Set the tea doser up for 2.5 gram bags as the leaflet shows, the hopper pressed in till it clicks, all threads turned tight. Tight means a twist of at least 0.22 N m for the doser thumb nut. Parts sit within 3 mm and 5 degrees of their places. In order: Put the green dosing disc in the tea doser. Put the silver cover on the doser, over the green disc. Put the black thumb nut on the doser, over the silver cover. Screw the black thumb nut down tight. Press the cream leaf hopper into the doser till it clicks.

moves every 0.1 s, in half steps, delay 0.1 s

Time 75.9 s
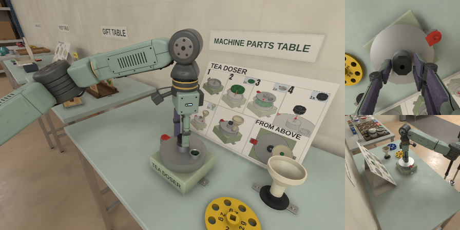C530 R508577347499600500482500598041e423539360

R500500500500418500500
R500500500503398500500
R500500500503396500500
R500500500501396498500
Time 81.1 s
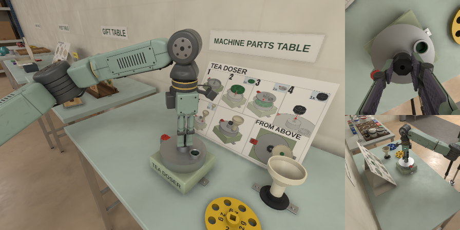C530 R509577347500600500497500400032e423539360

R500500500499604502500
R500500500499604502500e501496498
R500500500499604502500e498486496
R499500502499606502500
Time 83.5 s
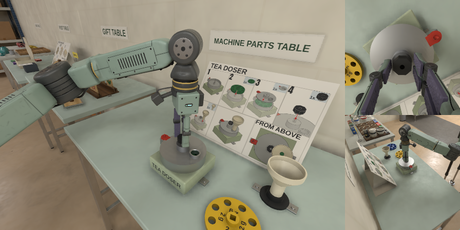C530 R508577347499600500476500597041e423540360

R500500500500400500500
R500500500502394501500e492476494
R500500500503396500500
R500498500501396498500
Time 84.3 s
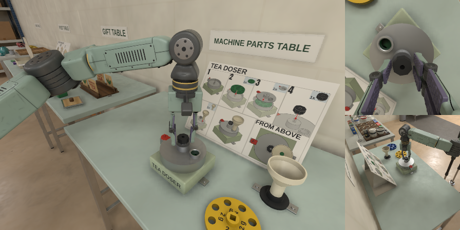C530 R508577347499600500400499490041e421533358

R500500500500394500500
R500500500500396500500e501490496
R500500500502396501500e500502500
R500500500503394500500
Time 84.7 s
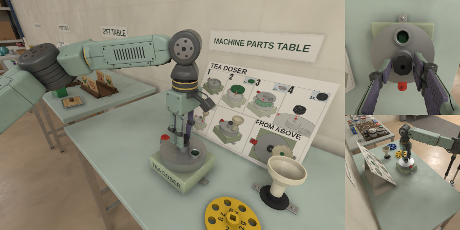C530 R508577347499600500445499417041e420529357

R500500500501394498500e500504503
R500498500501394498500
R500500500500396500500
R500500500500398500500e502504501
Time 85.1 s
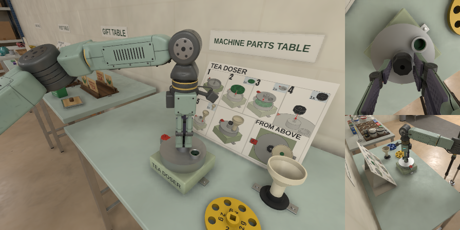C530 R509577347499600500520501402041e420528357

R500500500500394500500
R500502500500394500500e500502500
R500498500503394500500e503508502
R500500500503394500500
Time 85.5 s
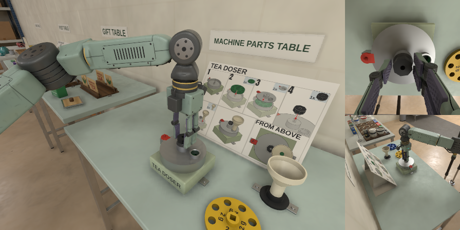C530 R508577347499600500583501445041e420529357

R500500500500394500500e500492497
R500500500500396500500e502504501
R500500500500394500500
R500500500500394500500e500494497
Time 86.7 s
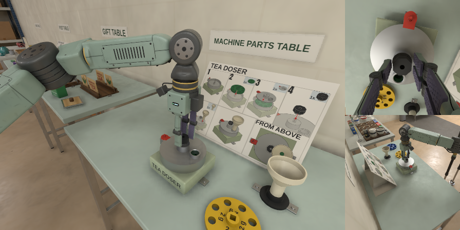C530 R509577347499600501556500583038e420528357

hold
hold
hold
hold
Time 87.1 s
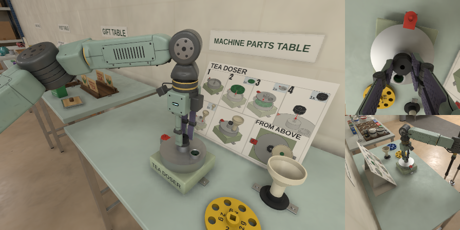C530 R508577347499600501556500583032e420528357

hold
hold
hold
R500500500500544500500
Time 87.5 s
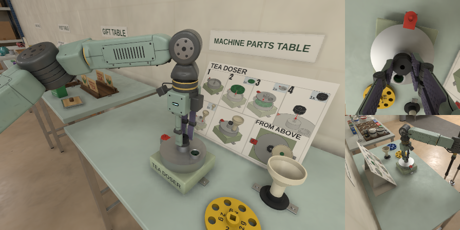C530 R508577347499600501556500583031e420528357

R500500500500588500500
R500500500497604500500
R500500500497604500500
R500500500499602502500
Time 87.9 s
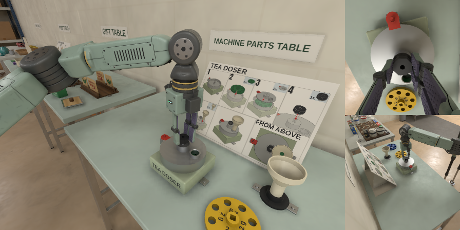C530 R508577347499600501594500535031e421532358

R500500500499602502500
R500500500498604503500
R500500500498604503500
R500500500498604503500
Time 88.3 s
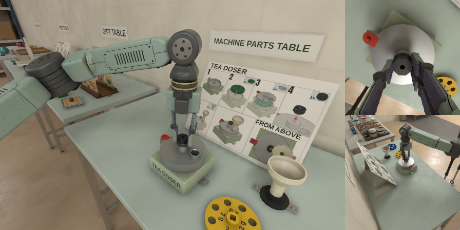C530 R508577347500600501592500461031e421536360

R500500500498604503500
R500500500499604502500
R500500500499606502500
R500500500500604503500
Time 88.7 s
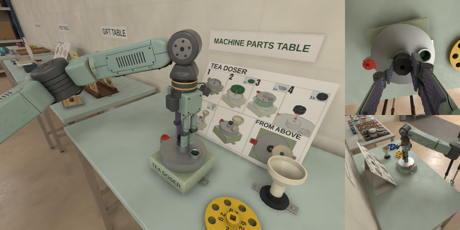C530 R509577347500600500537500407031e422539361

R500500500500604503500e502496497
R500500500500604503500
R500500500500598503500
R500500500500578503500
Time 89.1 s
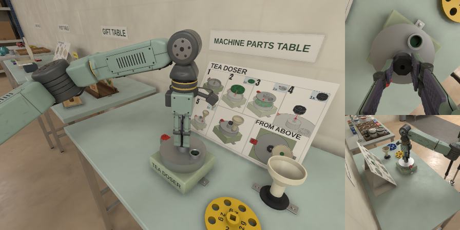C530 R509577347500600500470500404031e422539361

R500500500499554502500
R500500500499544502500e498484496
R500500500499542502500
R500500500499542502500
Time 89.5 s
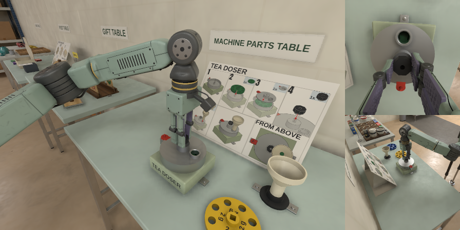C530 R508577347500600500427500431031e422539360

R500500500499542502500
R500500500499540502500
R500500500499540502500
R500500500499542502500
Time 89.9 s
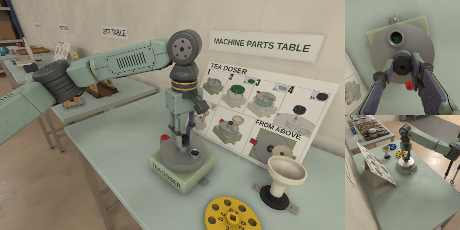C530 R508577346500600500410500456031e423540361

R500500500500540503500
R500500500500532503500
R500500500500492500500
hold
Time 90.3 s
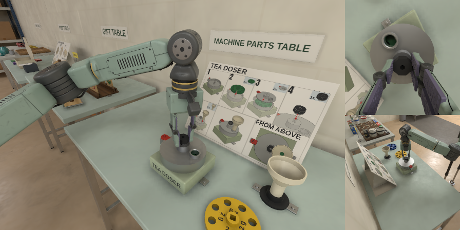C530 R508577346500600501403500477031e423540361

hold
hold
hold
R500500500500496500512
hold
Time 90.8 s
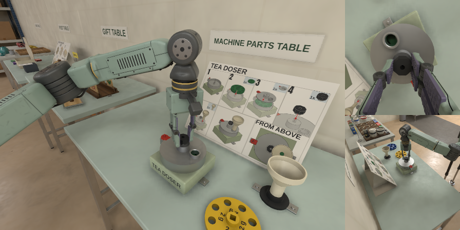C530 R508577346500600501404500471031e423540361

hold
hold
hold
hold
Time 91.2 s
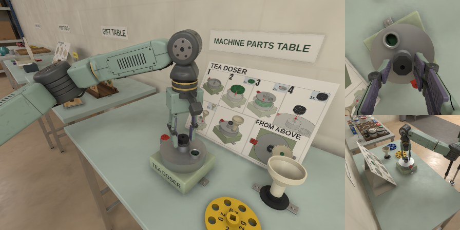C530 R508577346500600501405500469044e423540361

R500482500
R503464500498500499540
R514462491494496498540
R529472482490490497540
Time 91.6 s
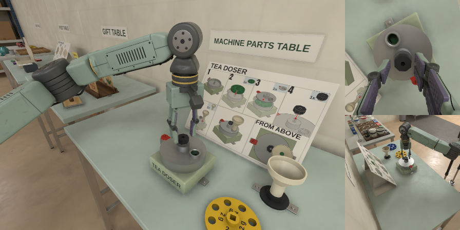C530 R509572346500600499405500469047e423538360

R538482476485482494540
R541488476480476490540
R540492477477474488539
R541494479475472486500
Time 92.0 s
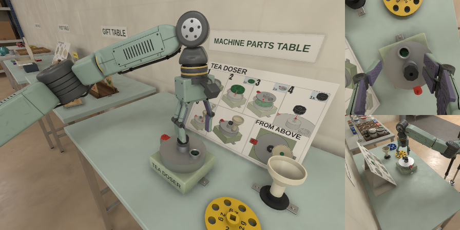C530 R517568341507599487411500455080e428538357

R541494479476472485500
R540494477479474484500
R540496477478474483500
R541498479479472482500
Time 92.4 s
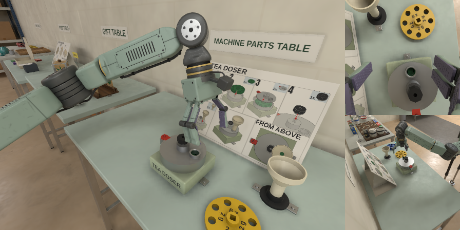C530 R527567336523593472423500436106e429544358

R541498479480472480500
R541496479480472480500
R540498480483474480500
R541498479484474478500
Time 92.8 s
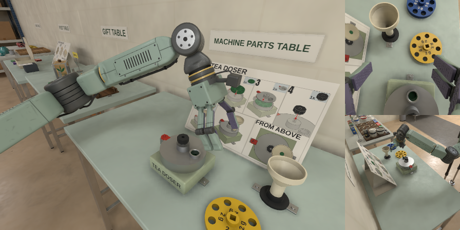C530 R535567332540585466436499423106e427548360

R541500479484472475500
R540500480485472476500
R542502481486472475500
R542502481489474474500
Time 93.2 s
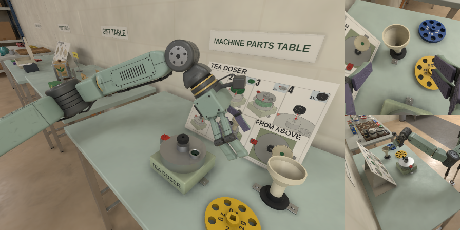C530 R544566327561573468454500411106e424553363

R539504482491474476500
R536506482492476477500
R535508484493480480500
R534508485495484484500
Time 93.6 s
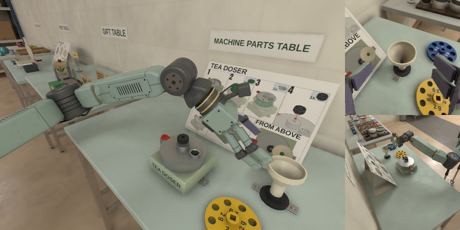C530 R552567323577559477471500404106e422556364

R532512487497488488500
R528514489499494492500
R516512495
hold
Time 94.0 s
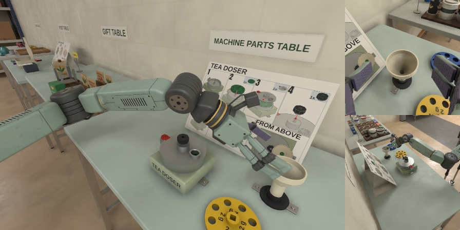C530 R559570321583552481478500402106e425558363

hold
hold
R511512496500498500487
R522524494
R530532493
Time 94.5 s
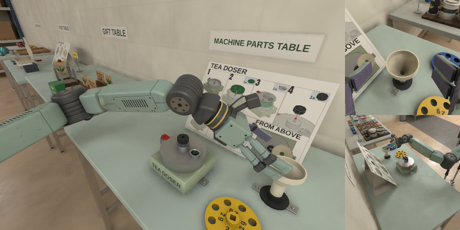C530 R560571320584552482479500402106e426559363

R532536494
R528532493
R522528497
R515520496
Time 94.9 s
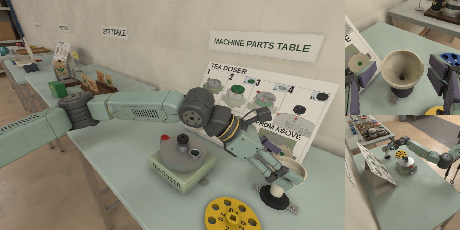C530 R567579319583552482479500402093e432563359

R511514498
hold
R503502500
R500500500500500500474
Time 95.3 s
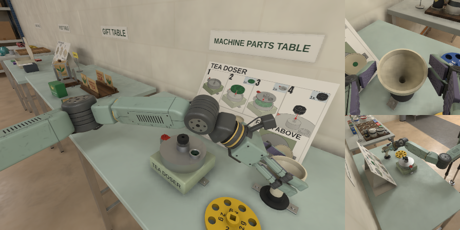C530 R569582318583552482479500402093e433564359

hold
hold
hold
hold
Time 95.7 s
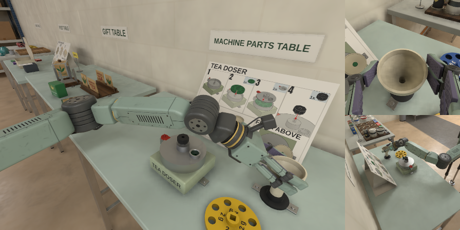C530 R569582318583552482479500402081e433564359

hold
hold
hold
hold
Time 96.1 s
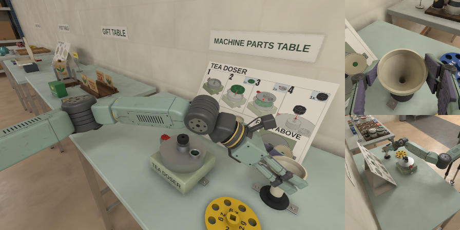C530 R569582318583552482479500402078e433564359

hold
R500480500
R499460502
R486452505500496500500
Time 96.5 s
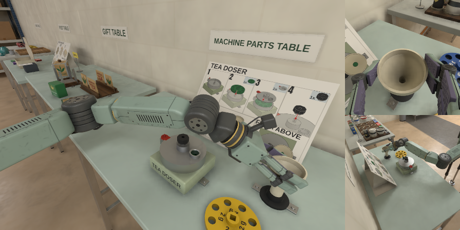C530 R569580318584552482479500402078e433563359

R469454511500490500500
R443454522500480500500
R420454533500470500500
R407458537500464500500
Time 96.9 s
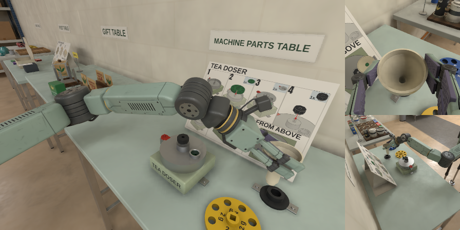C530 R562570321585552489487500401078e428557361

R404466538499464502500
R401474538500464503500
R397476540500464503500
R407482537500466500500
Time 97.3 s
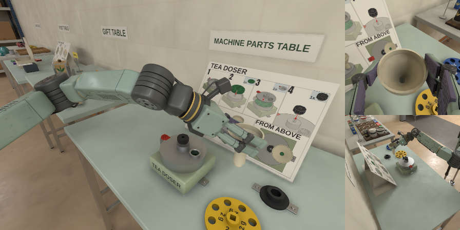C530 R539561330584552514516500401078e409547368

R420488533500470500500
R434494525500478503500
R444498521500486503500
R461502515499492502500
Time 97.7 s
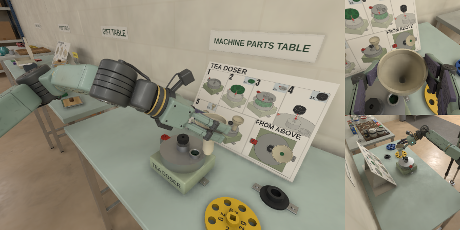C530 R522559336580552530535500406078e399544370

R474506511500496500500
R488506506
hold
hold
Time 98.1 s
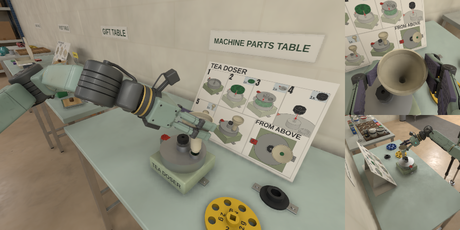C530 R517560338579552532537500407078e396544371

hold
R500502500
R498506499
R498510499
R500512500
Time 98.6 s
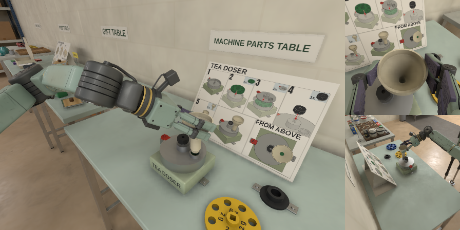C530 R517560338579552532537500407078e396545371

R500512500499500502500
R500512500
R500512500
R500512500
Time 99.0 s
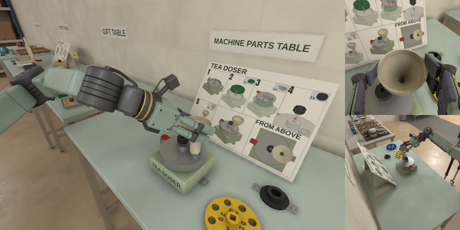C530 R517563338579553532537500407078e396546371

R500512500
R500514500
R500520500
R500526500
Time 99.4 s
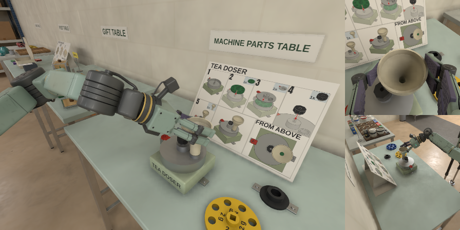C530 R517564338579552532537500407078e396547371

R500530500
R502536501
hold
hold
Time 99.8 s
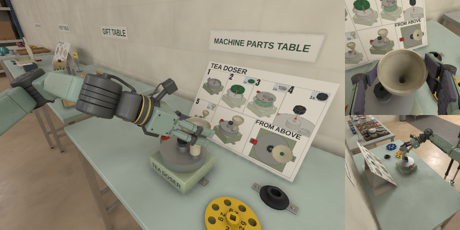C530 R517565338580550533537500407079e396548371

R501530498498500506500
hold
hold
R501518498
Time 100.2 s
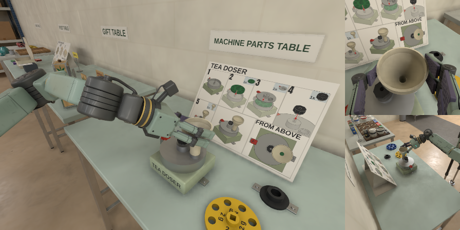C530 R517565338580550533538501407078e396548371

R501512498
R501504498
R501500498
R501498498
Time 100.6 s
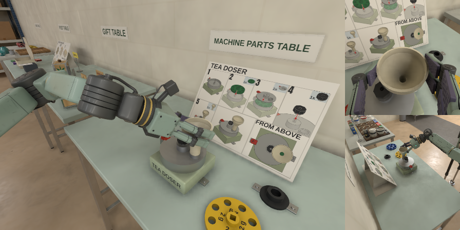C530 R517565339579552533538501407078e396547371

hold
hold
R501498498497500500515
hold
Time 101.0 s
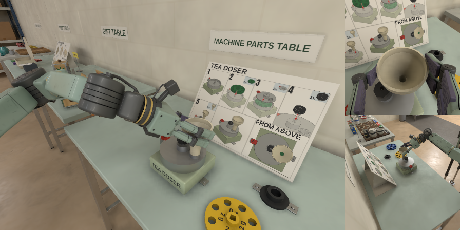C530 R517565339579552533538501407078e396547371

hold
hold
hold
hold
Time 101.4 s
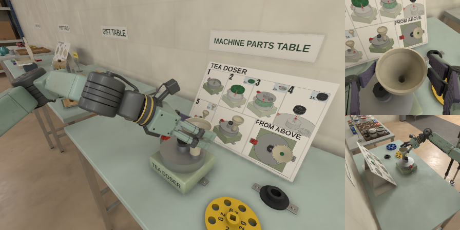C530 R517565338579553532538500407093e397547371

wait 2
R488488496500500500527
R473474490
R458456483
R446446479499500502500
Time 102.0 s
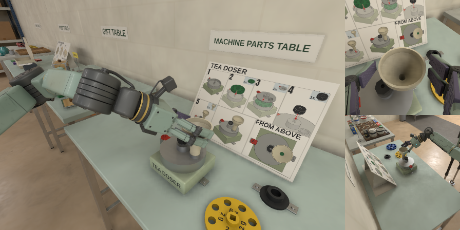C530 R514562337579553532538500407097e395546371

R440444477499500504500
R441446475498500506500
R450452477498500506500
R456458482496500505500
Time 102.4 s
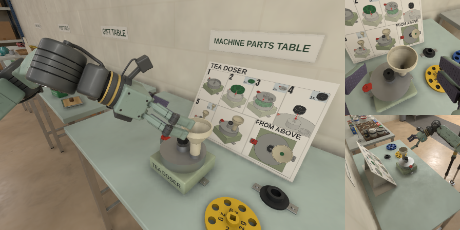C530 R502551332578555531537500407120e388539370

R467468487498500503500
R474478491
R486490495
R497496498
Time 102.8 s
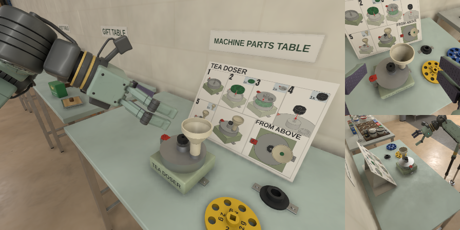C530 R494543329576557531537500407120e384536369

hold
hold
hold
hold
